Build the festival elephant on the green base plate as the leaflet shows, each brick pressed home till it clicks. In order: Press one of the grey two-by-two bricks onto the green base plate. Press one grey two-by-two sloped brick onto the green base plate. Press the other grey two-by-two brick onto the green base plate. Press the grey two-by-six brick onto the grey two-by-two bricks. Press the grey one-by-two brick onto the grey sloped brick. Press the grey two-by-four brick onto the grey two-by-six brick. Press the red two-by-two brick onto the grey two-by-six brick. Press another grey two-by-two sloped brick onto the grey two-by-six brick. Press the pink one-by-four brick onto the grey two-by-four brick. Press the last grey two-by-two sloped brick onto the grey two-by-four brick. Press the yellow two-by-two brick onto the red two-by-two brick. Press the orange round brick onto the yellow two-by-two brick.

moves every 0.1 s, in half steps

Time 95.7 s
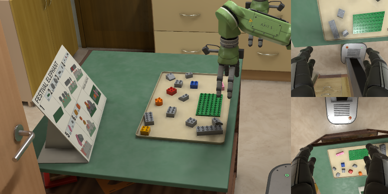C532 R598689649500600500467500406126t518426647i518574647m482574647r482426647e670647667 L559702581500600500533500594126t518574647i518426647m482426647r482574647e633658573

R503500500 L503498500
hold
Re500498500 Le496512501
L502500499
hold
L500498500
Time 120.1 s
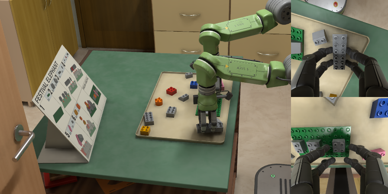C532 R554742637507600498523500597051t518466646i518532646m482523644r482477645e623668661 L540743580500600500504500400026t518521646i518479646m482479646r482521646e617688573

R477442554500534500500t500492501m500518503r500482503 L510436545500464500500t500472485i500540477m500540476r500460477
R461448587500556500500t500499500r500490501 L514444571500444500500m500539478
R452466611500572500500t500501500 L517464592500428500500r500461478
R445486626500580500500m500502500 L519484602500418500500
R443500627503580500500r500499500 L520494606502416499500
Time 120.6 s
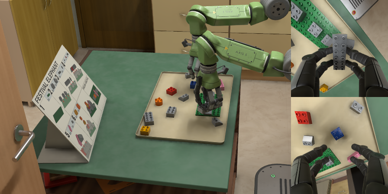C532 R542733662505600494571501570059t518462646i518538646m482537646r482463646e617665667 L544733600499600499557500418025t518520646i518479646m482480646r482520646e616684576

R448520619503576500500m500501500r500499500 L520500604502416499500
R453534603503568500500 L519502602503416500500
R470534571503548500500 L520510596503420500500
R484524539501526502500 L519520585503430500500
R496514515501510502500 L513524559503450500500
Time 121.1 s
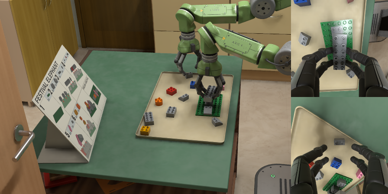C532 R533740682503600493594500533059t518462646i518538646m482537646r482463646e607667675 L548736625500600499596500472025t518520646i518479646m482480646r482520646e613680581

R500504503 L508520531501472502500
L505512511500488500500
hold
L500498500503500500500
hold
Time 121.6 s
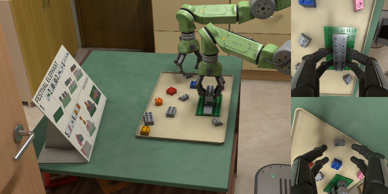C532 R533740682503600494594500533059t518462646i518538646m482537646r482463646e607667675 L548739627500600500598500480025t518520646i518479646m482480646r482520646e612680583

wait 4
R503500498 L500500497
hold
hold
R502498499
hold
L502500499500502500500
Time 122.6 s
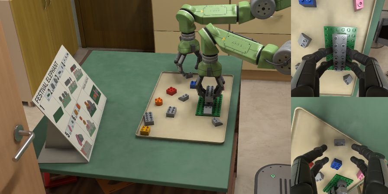C532 R533740681503600494594500533059t518462646i518538646m482537646r482463646e607667675 L548739627499600500598501480025t518520646i518479646m482480646r482520646e612680583

L502504499502504499500
L502506499
L502506499502502499500
L502508499
L502514499
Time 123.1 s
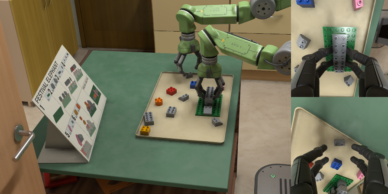C532 R533740681503600494594500533059t518462646i518538646m482537646r482463646e607667675 L548740627500600501597500477025t518520645i518479646m482480646r482520646e612681582

L502520499
L503528498
L503530498
L503526498
L503526498
